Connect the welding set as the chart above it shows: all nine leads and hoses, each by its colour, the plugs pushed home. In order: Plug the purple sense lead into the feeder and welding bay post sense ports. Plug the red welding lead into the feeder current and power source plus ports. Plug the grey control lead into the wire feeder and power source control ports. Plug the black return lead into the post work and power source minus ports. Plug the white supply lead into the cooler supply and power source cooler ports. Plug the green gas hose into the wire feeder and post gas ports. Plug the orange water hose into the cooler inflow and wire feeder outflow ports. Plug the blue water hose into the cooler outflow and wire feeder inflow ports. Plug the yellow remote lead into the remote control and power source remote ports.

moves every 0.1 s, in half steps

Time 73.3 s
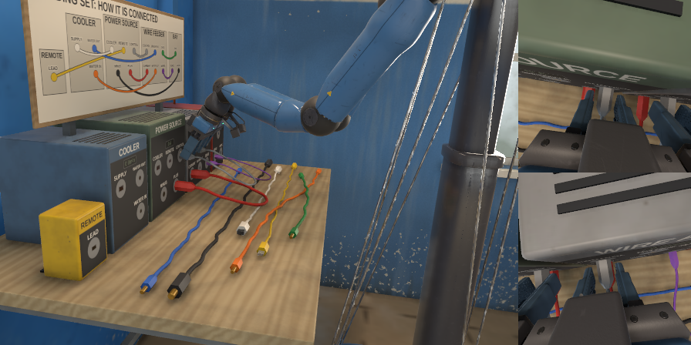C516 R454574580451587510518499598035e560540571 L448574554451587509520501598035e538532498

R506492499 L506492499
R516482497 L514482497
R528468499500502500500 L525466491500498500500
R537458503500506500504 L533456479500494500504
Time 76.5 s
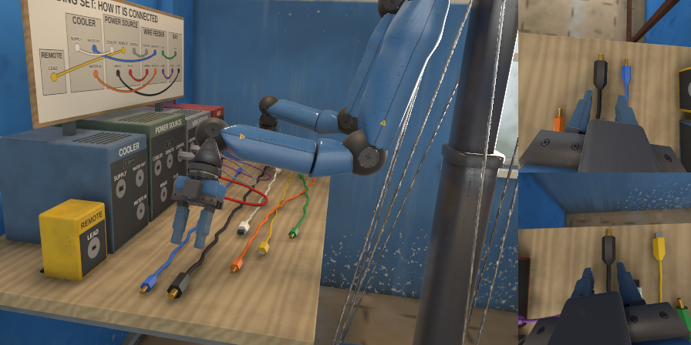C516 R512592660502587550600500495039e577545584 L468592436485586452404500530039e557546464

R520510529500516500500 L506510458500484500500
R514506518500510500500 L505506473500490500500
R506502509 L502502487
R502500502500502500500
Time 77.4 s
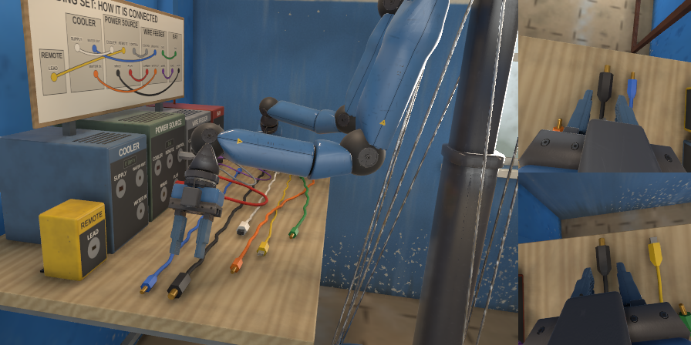C516 R515594664506587550599500488039e575544587 L468594431488586451403500523039e555546463

R501524526500508500500 L493524477500496500500
R503532534500510500500 L492534469500494500500
R501536528500508500500 L493538473
R500536520500504500500 L494536481500498500500
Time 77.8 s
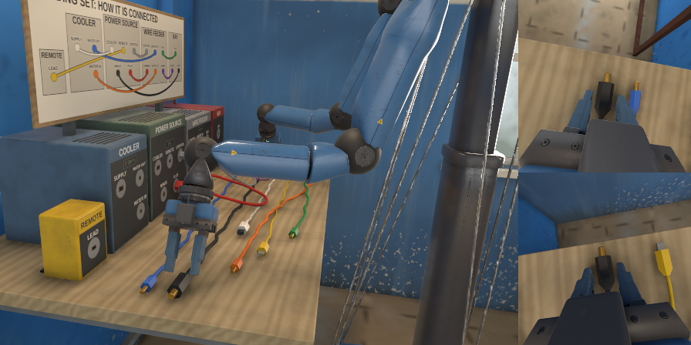C516 R515600670510586549598499482039e571542591 L467600425490586451402500520039e552545461

R502530512 L498530488
R501520506 L499520494
L499510496
R502502500 L500502498
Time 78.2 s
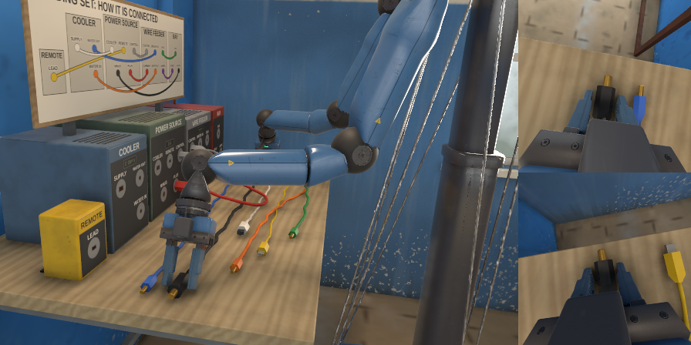C516 R515606672510586549598499481039e570541593 L466606423490587451402500519039e551544461

hold
R500500500500500500461 L500498502500500500461
hold
L500500500
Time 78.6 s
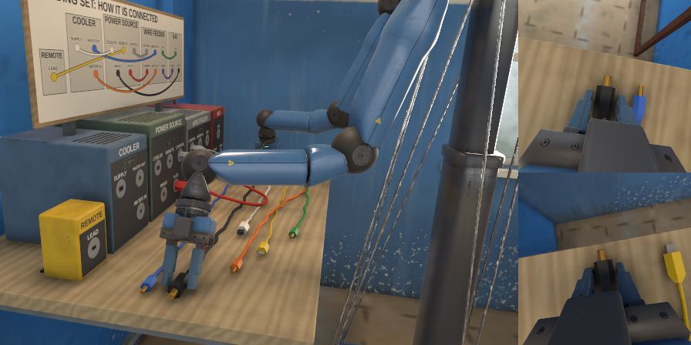C516 R515606672510586549598499481031e570541593 L466606423490586451402500520039e551544461

hold
hold
hold
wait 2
R500490498500498500500 L502490500500502500500
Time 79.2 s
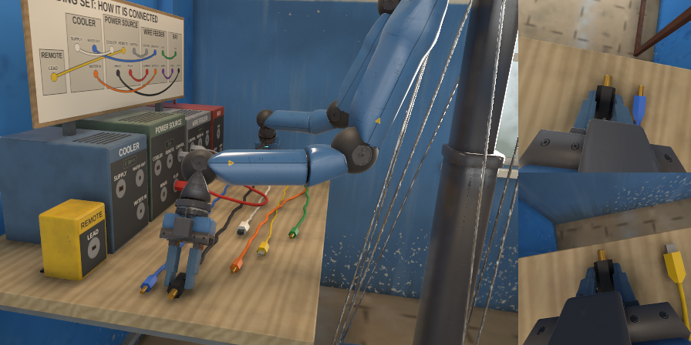C516 R515606672510586549598499481029e570541593 L466606423490587451402500520029e551544461

R499478496500494500500 L500478502500506500500
R499458494500490500500 L501458506500512500500
R498440492500484500500 L502440510500516500500
R498422488500478500500 L502422512500522500500
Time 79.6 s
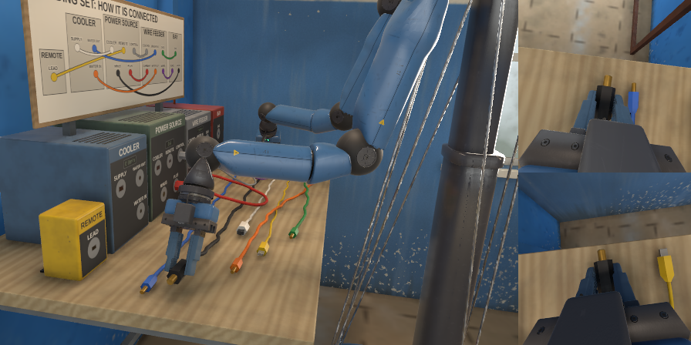C516 R515599671507586550599499487029e573543591 L466599424487587452403500526029e554545461

R497408486500474500500 L503408514500526500500
R497402484500472500500 L505402517500528500500
R499402484500472500500 L506402521500528500500
R505408485500470498500 L516408531500530500500
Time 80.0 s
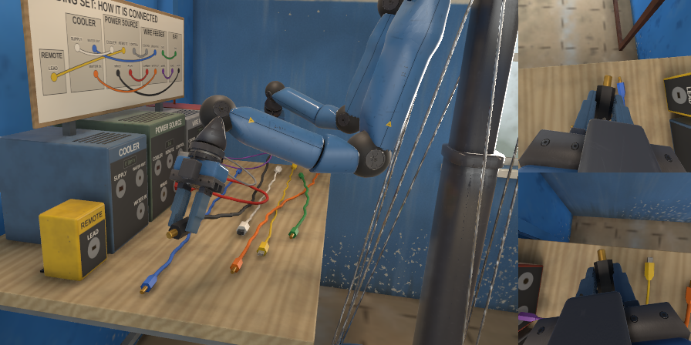C516 R514576667495586550599500510029e577544588 L467576428476586456412499547029e558546462

R513416485500466498500 L525418546500534498500
R522430486500466500500 L538432558500534498500
R530444486500466500500 L546444568500534500500
R534452485500466500500 L549452574500534500500
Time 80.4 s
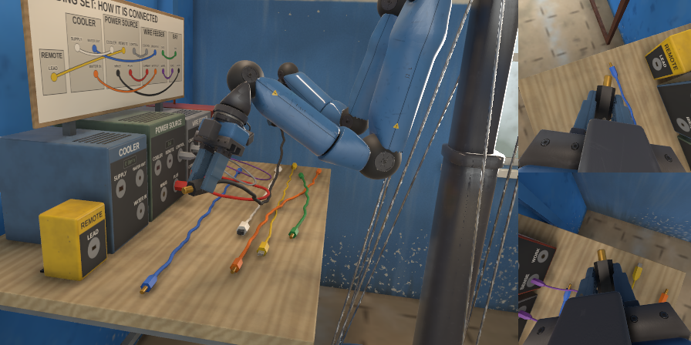C516 R518562664484586548595499532029e581545586 L474562439467586462425500566029e566548464

R528458486500466500500 L546458579500534500500
R506468489500466498500 L527468584500534500500
R483478495500466498500 L504480591500534500500
R463500499498466500500 L482502595500534500500
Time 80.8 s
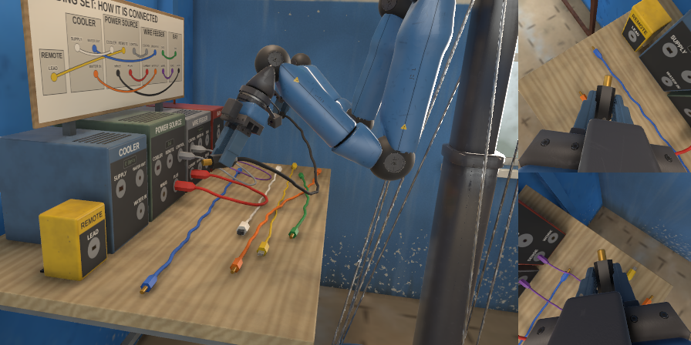C516 R520553661471586542581499559029e582546587 L481553459456586473447500585029e571548465

R451520501498466500500 L470520596500534500500
R449528500500466500500 L468528596500534500500
R451528499500466500500 L468530598502534500500
R455528499500468502500 L470532596502534500500
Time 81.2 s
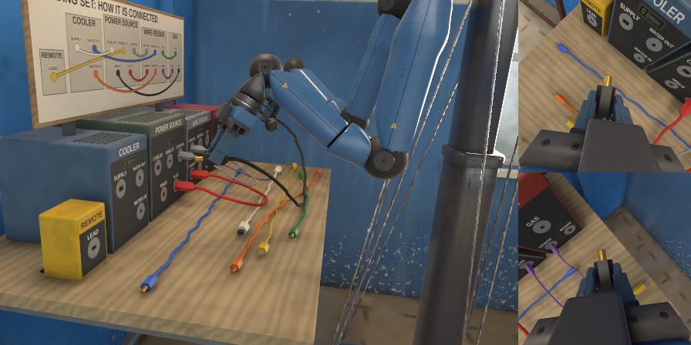C516 R509559661461587532562499578029e580544590 L474558481451586485471501596029e569548467

R455528499500468502500 L472532595502534500500
R453528499500466500500 L470530596502534500500
R451530499500466500500 L470532596500532500500
R451532501500468500500 L470534596500532502500
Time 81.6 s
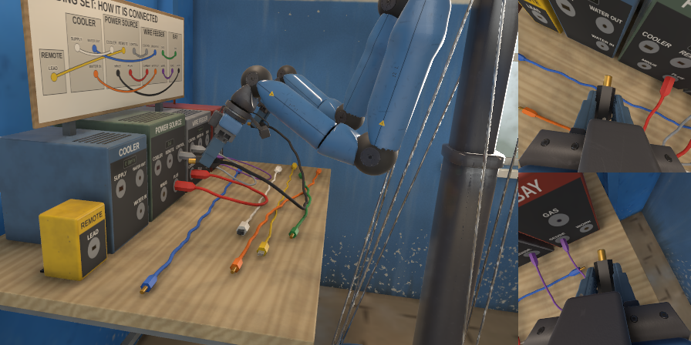C516 R499566661454586521540499591029e576543594 L468565501449586497496501600029e563547471

R453536501500468500500 L469538592502532502500
R455548501500472500500 L469550580502528500500
R455564501500480500500 L466566566502522500500
R462578503500488500500 L465582540500512500500
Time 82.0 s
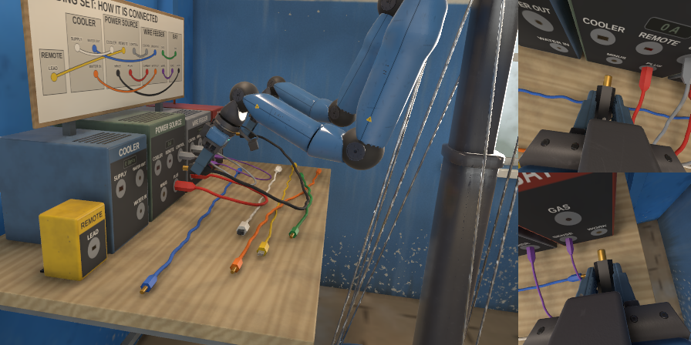C516 R488577662451586511521499598029e571540598 L460576519449586508517501599029e558546475

R466582505 L467588521
R471574506 L469576510502502500500
R473556505500500500500 L471560506
R478534504 L476536503
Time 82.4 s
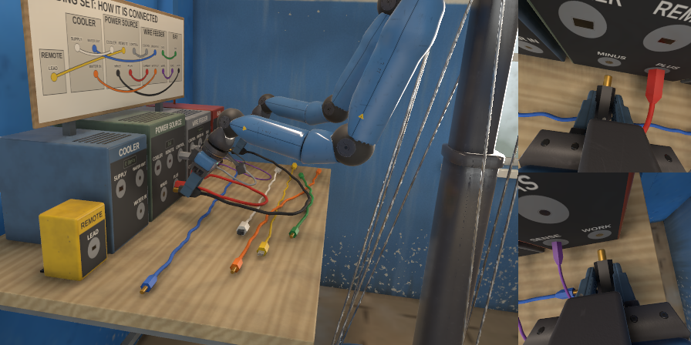C516 R481594663450586510518500598029e567537601 L453593522449586510520500598029e553544478

R484516503 L482518502
R492504502 L492506502
L498500500
hold
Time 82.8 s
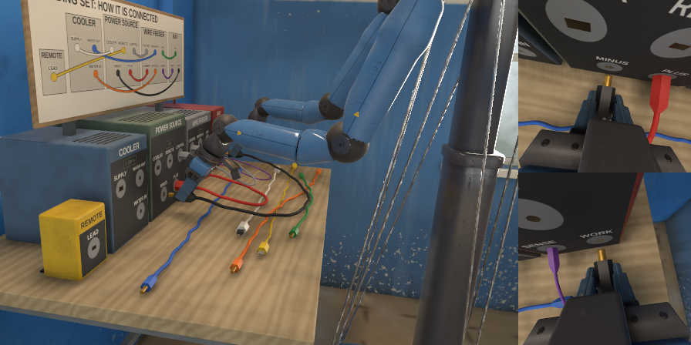C516 R478596663450586510518500598029e564536602 L451595523449586510519500598029e551543478

hold
hold
hold
R492496502 L492498502
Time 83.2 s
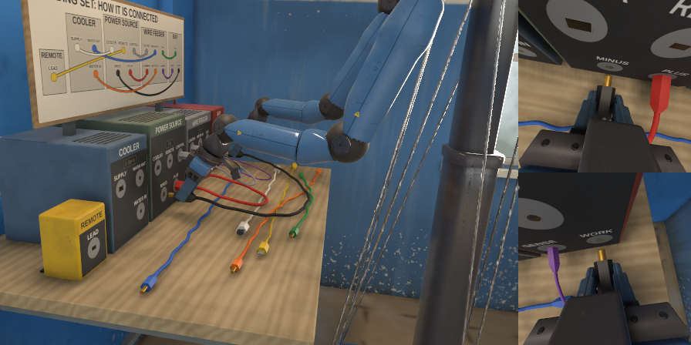C516 R478596663450586510519500598029e564536602 L451595522449586510519500598029e551543479

R484496503 L484498503500500498500
R482496503 L484498503
R484498503 L486498503
R488500502 L490500502
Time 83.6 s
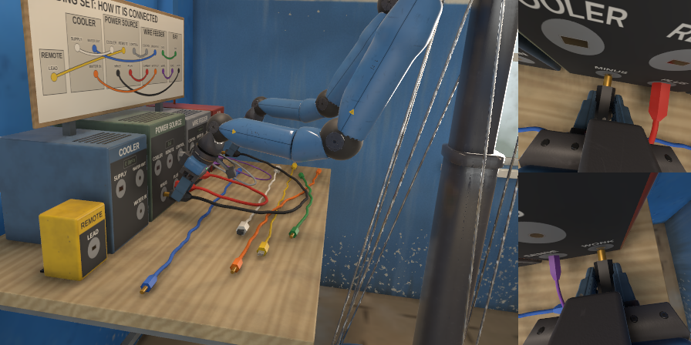C516 R475596664450586510519500598029e562534604 L447595523450586510519500598029e547542480

R492498502 L492500502
R492498502 L490500502
R488500502 L486500503
R478500504 L478500504
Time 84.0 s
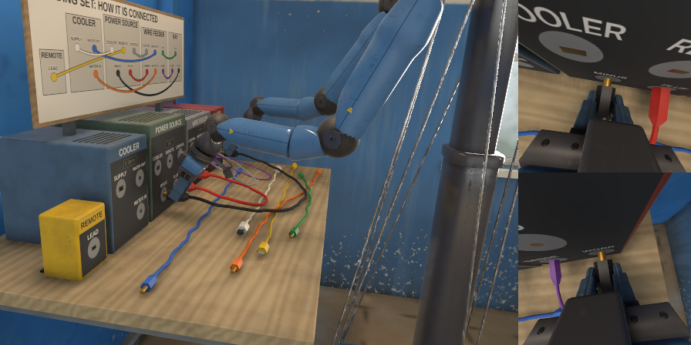C516 R473596665450586510519500598029e560532605 L446595523450586510519500598029e545541481

R469498506 L469500506
R461500508 L459500508
R457500509 L453500511500500502500
R449500512 L443502513
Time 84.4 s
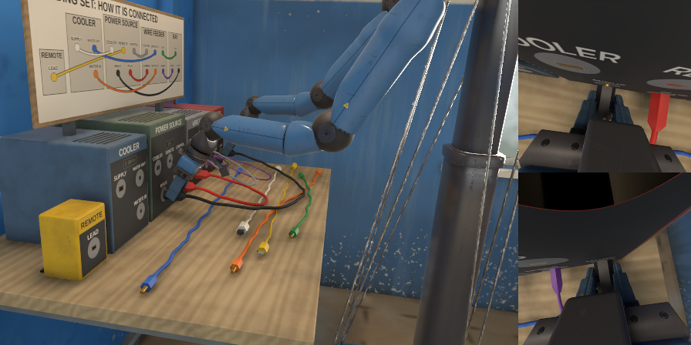C516 R470595665452587509519500598029e554527609 L443595524452587509519501598029e540538483

R447500512 L440502514
R446500515 L444500515
R452500514 L448500514
R467500511 L464500511
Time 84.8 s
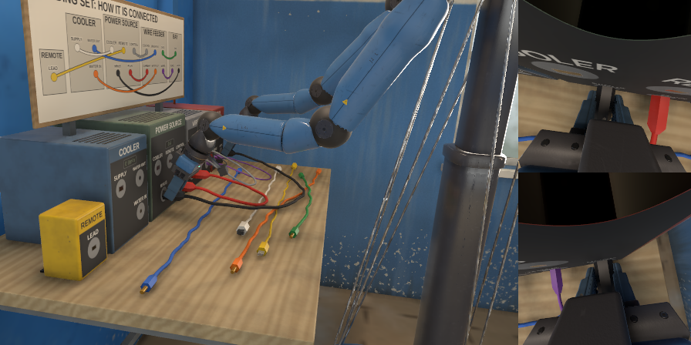C516 R470595665452587509519500598029e553525610 L443595524452588509519501598029e538537484

R487500505 L483500505
R498500502 L496500503
R506500499 L504500499
R504500497 L504500499
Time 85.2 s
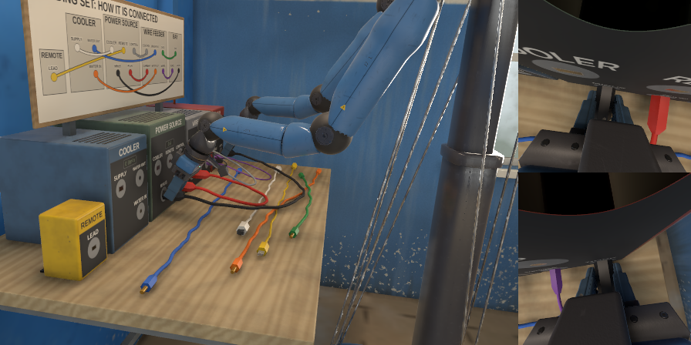C516 R470596665451587510519500598029e557530606 L443595524452587509519501598029e542539482

R502498498
hold
hold
R504500497498500502512 L504500497500500502512
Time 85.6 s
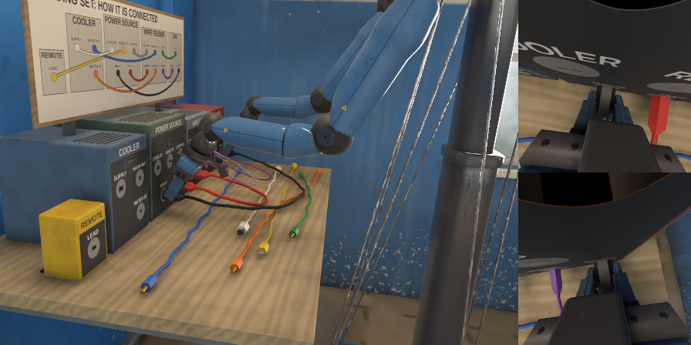C516 R470596665451586510519499598029e557531606 L443595524450586509519500598029e543540482

hold
R508500498500498500500
R508498498
hold
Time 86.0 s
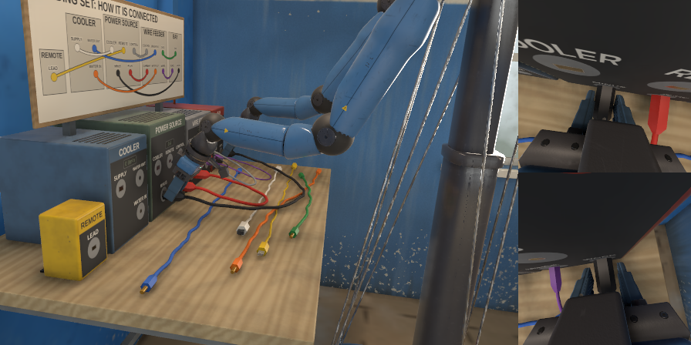C516 R470596665450586510519500598041e558531606 L443596524450586510519500598033e543540482

hold
hold
hold
hold
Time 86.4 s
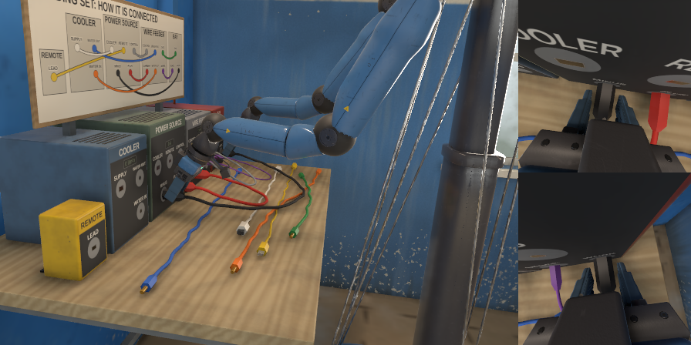C516 R471595665450586510518500598041e558531606 L444596524450586510520500598041e544540481

hold
R506490499 L506490499
R513480495 L514478497500498500500
R527464493500504500500 L527462495500496500500
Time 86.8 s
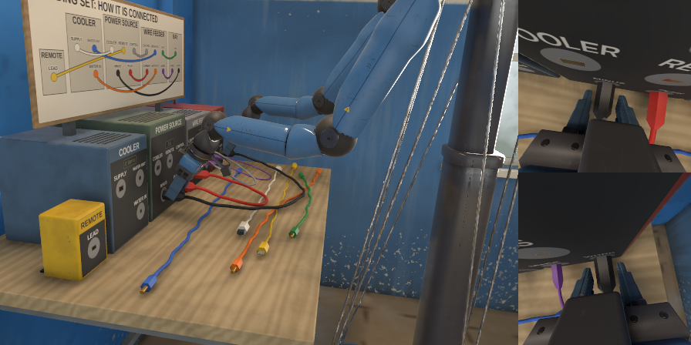C516 R472594665450586509518500598041e560532605 L445593524450586509519500598041e545541481

R537452491500508500496 L537452491500494500496
R542462488500518500500 L542462486500482500500
R542480484500530500500 L544480483500470500500
R540492484500536500500 L539494482500464500500
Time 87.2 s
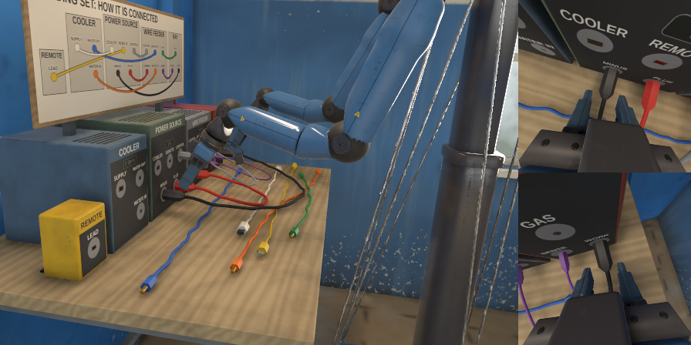C516 R480586663451586515529500596041e568539598 L452586521449586504509500600041e552543479

R538498484500538500500 L538500484500464498500
R536502485500538500500 L538502484500464498500
R536502485500536500500 L535500483500464500500
R537500482500536500500 L537500482500464500500
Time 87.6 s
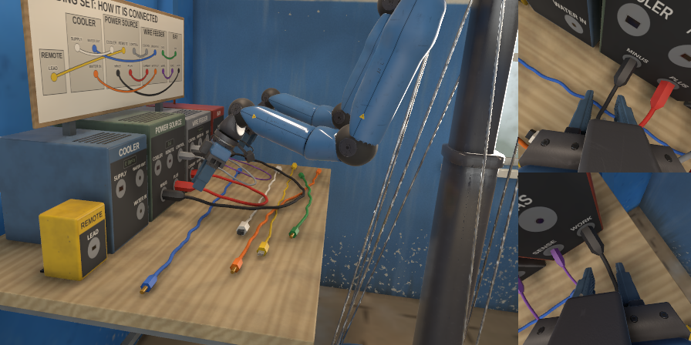C516 R489586659459586530558500581037e574543590 L462586517450586489478500597037e556545479

R538500484500536498500 L537500482500464498500
R538500484500536498500 L538500484500464498500
R538502484500538500500 L538500484500464500500
R535502483500538500500 L538500484498466500500
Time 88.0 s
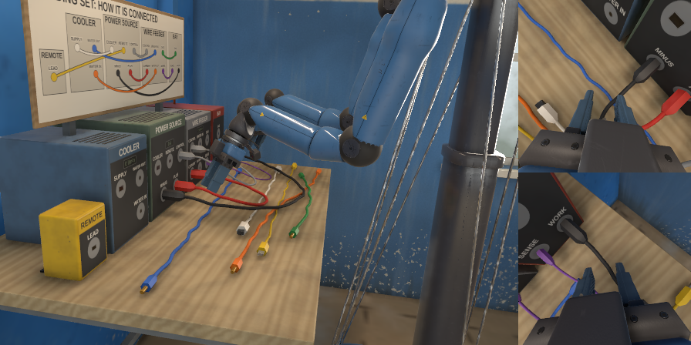C516 R498586655469586540579500562037e579546584 L470586514456586476451500587037e559545479

R535500483498536500500 L537500482500466500500
R538500484498536500500 L537500482500464500500
R540500484500536500500 L537500482500464498500
R539502482500536500500 L538500484500464498500
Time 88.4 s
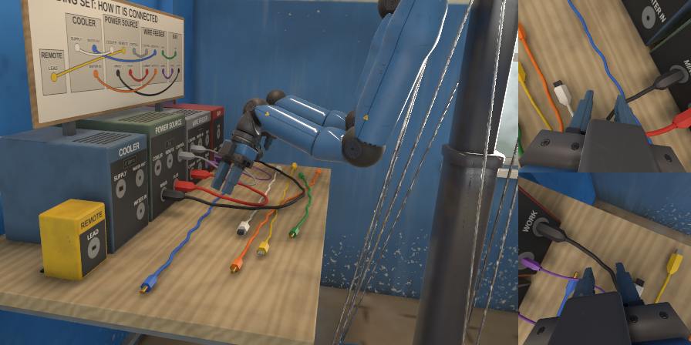C516 R505586652479587546591500540037e583547580 L478586510463586466432500573037e560545479

R537502482500536500500 L538502484500464500500
R537506482500538498500 L538506484500464500500
R535512483500538498500 L540512484500464500500
R537520482500536500500 L540518484500464498500
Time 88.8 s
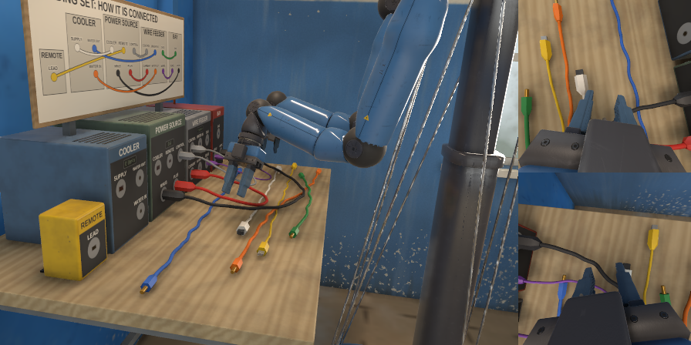C516 R515587648496586550600500509037e585547577 L487587507475586456413500549037e561546479

R537524482500534500500 L538522484500466498500
R534522485500532500500 L532522488500470500500
R526520489500526500500 L526520489500476500500
R517514491498518500500 L517514493500484500500
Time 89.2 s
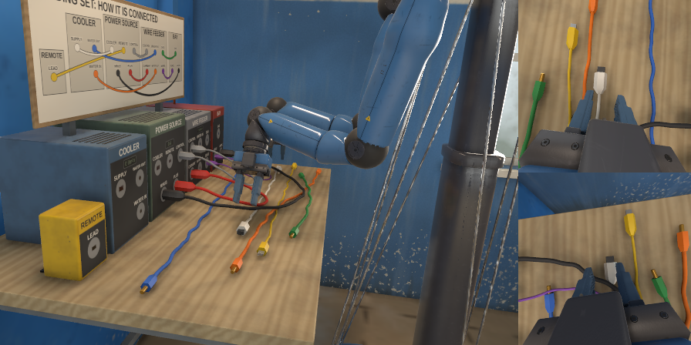C516 R522592644507586550599500485037e587548576 L495592504486586451404500527037e562546478

R511508494498510500500 L509508496500490500500
R506504499500504500500 L506504499
hold
hold
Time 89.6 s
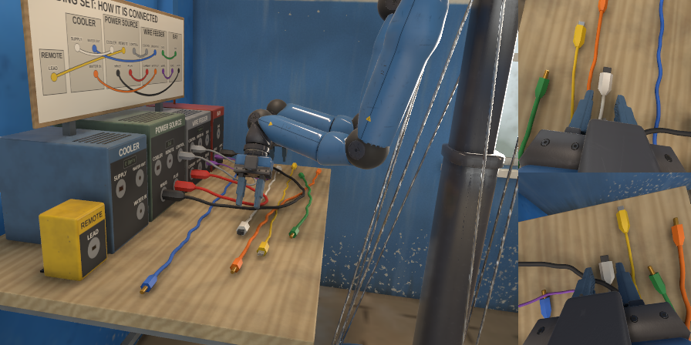C516 R523594644510587549598500480037e587548576 L496593503489586451403500523037e562546478

hold
R501504506 L499504496500498500500
R503510516 L498508490
R505520524500498498500 L494516481502498500500
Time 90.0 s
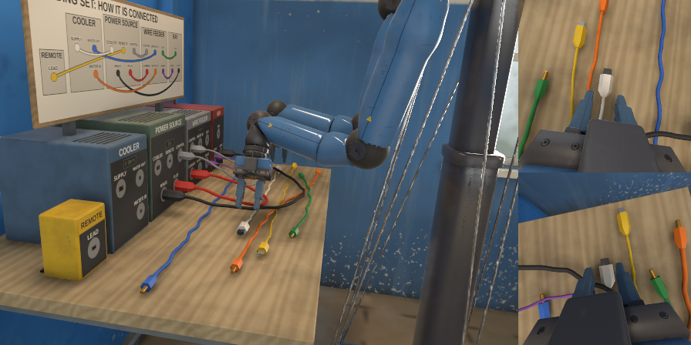C516 R524595645510587549598500480037e587548576 L496594502489586451402500522037e562546478

R505532527 L493524473502498500500
R505540517 L492528471500496500500
R503540504 L493532475
R498530490 L497532482
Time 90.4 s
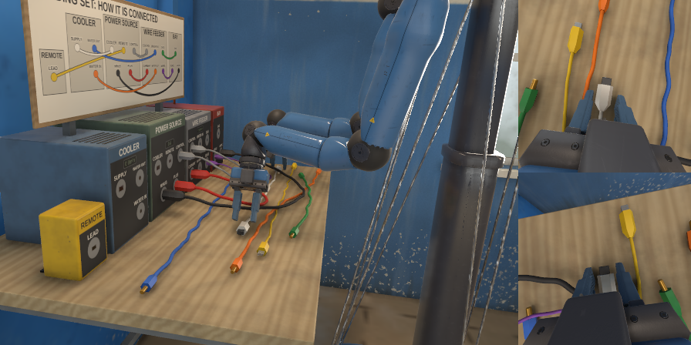C516 R525604649510587549598499481037e586547577 L494601496491587451402501520037e563546476

R496518480 L497528486
R495510476 L498520492
R498504480 L499514496
R500500488
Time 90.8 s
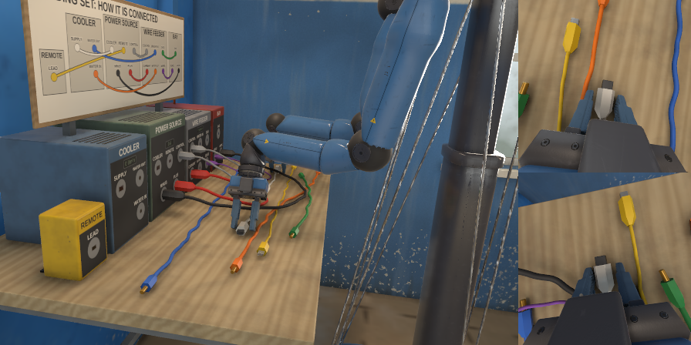C516 R524606645510587549598499481037e587548576 L494606494490587451402500520037e563547475

hold
hold
R500500500500500500463 L500500500500500500463
hold
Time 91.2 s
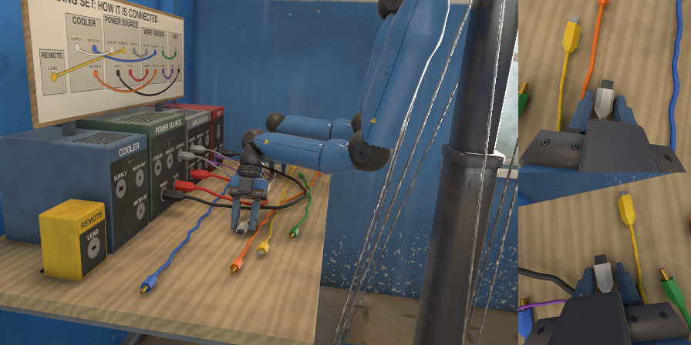C516 R524606645510587549598500481037e587548576 L494606494490587451402500520037e563547475

hold
hold
hold
hold
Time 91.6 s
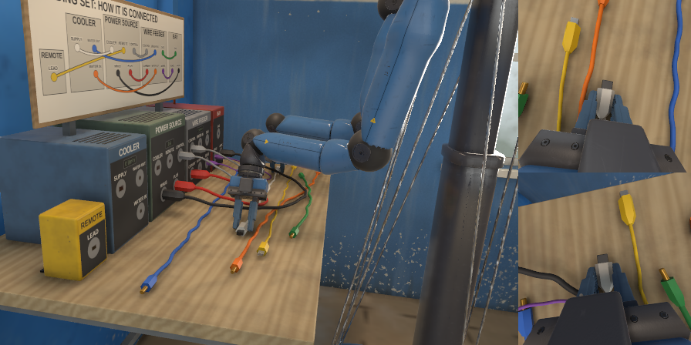C516 R524606645510587549598500481026e587548576 L494606494490587451402500520026e563547475

hold
hold
R502492498 L502490500
R503482495500498500500 L504480499
R504464491 L506464497500504500500
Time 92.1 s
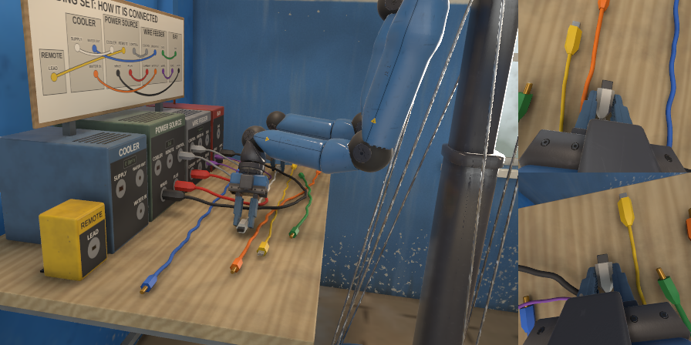C516 R524603644509587549598500482026e588548576 L494603494490587451402500520026e563547475

R507446486 L509448494500506500500
R518432476 L522434486500508500500
R530428466 L534428475500512500500
R548440452 L549442458500514500500
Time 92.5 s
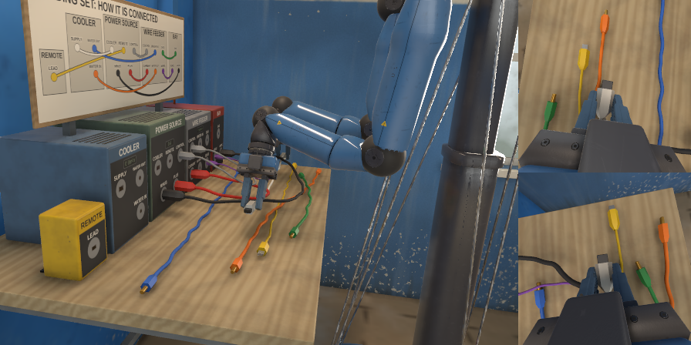C516 R529589638509587549598500482026e592548573 L500588490486587453404500528026e569548471

R562456441502502500500 L561458445498514500500
R569470435 L567472438498514500500
R571478435502502498500 L569480437500514500500
R571482437 L570484439500512498500
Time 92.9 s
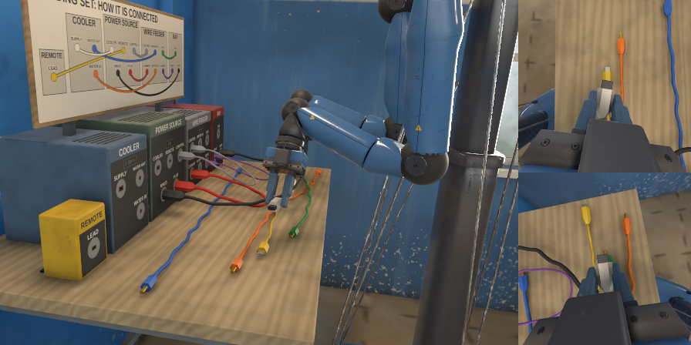C516 R544582624510586550598500481026e608548565 L515582477481587455408499539026e586548458

R572486439502502500500 L570486441500512498500
R574490441 L570488441500510500500
R578492442502500500500 L570490443502508500500
R579492444504500499500 L571492447502506498500
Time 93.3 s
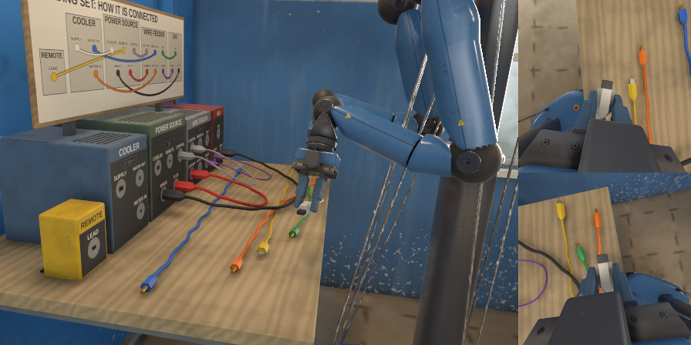C516 R561580610510585552598500481026e629543561 L531580464478588457411500545026e605542444

R573492447 L568494450502504498500
R562494455 L557494458502504500500
R550496464502500498500 L544494467
R532498475 L528496478500502498500
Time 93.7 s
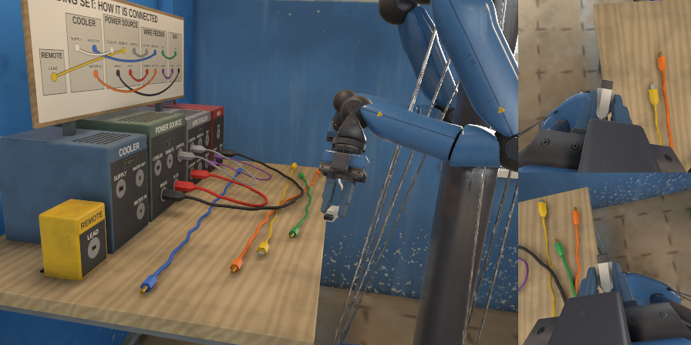C516 R574578601511584554598500481026e647535568 L543579456477588459412500548026e619533434

R518500486 L516500487
R507500495 L507500495
hold
hold
